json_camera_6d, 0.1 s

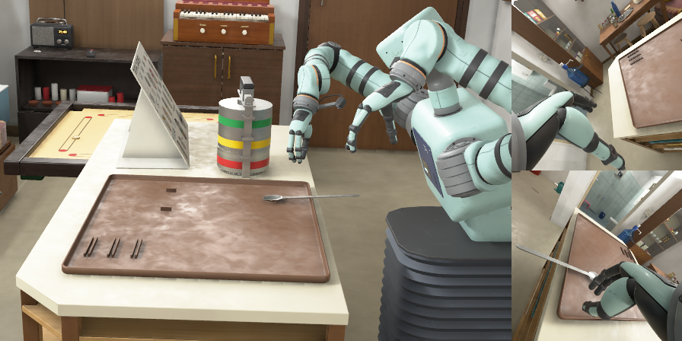R 109 -34 1813, 0 96 27, -50 24 -83, 20, tips 12 23 104, 20 56 106, 5 56 105. L 210 -51 1321, -5 95 32, 85 -13 50, 81, tips 13 10 103, 18 -89 104, 3 -90 105. Base. Camera 640, 5 -94 -33
{"right": {"position": [0.109, -0.034, 1.813], "rotation": [0.866, 0.133, -0.482, -0.500, 0.238, -0.833], "gripper": 0.020, "thumb": [0.012, 0.023, 0.104], "index": [0.020, 0.056, 0.106], "middle": [0.005, 0.056, 0.105]}, "left": {"position": [0.210, -0.051, 1.321], "rotation": [-0.517, -0.299, 0.802, 0.854, -0.128, 0.504], "gripper": 0.081, "thumb": [0.013, 0.010, 0.103], "index": [0.018, -0.089, 0.104], "middle": [0.003, -0.090, 0.105]}, "base": [0.000, 0.000, 0.000]}

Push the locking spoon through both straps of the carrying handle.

{"right": {"position": [0.105, -0.013, 1.790], "rotation": [0.934, 0.082, -0.348, -0.358, 0.249, -0.900], "gripper": 0.020, "thumb": [0.012, 0.023, 0.104], "index": [0.020, 0.056, 0.106], "middle": [0.005, 0.057, 0.105]}, "left": {"position": [0.210, -0.051, 1.321], "rotation": [-0.517, -0.299, 0.802, 0.854, -0.127, 0.504], "gripper": 0.081, "thumb": [0.013, 0.010, 0.103], "index": [0.018, -0.089, 0.104], "middle": [0.003, -0.090, 0.105]}, "base": [0.000, 0.000, 0.000]}
